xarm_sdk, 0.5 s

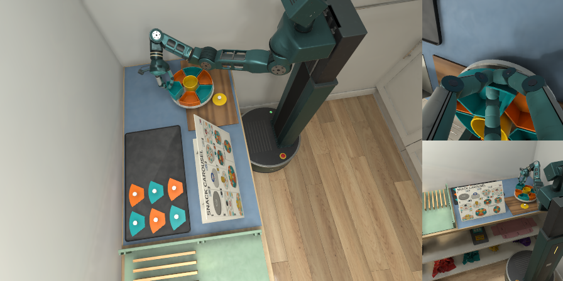R 628 -77 104, -8 38 -92, -37 -87 -32, 0, tips 0 -6 152, 7 4 152, -9 5 152. Base. Camera 434 668 1117, 1 -37 -93, -99 14 -6
arm.set_servo_cartesian([627.6, -77.0, 103.9, -160.8, 12.4, -19.0])
arm.set_gripper_position(0)
arm.move_thumb(0.0, -6.0, 152.0)
arm.move_index(6.5, 3.8, 151.5)
arm.move_middle(-9.4, 5.4, 152.5)
base.move(0.0, 0.0, 0.0)

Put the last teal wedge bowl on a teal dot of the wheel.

arm.set_servo_cartesian([626.7, -77.1, 95.8, -161.0, 12.4, -19.1])
arm.set_gripper_position(41)
arm.move_thumb(0.0, 8.8, 143.7)
arm.move_index(-11.5, -7.2, 138.5)
arm.move_middle(11.6, -6.6, 138.4)
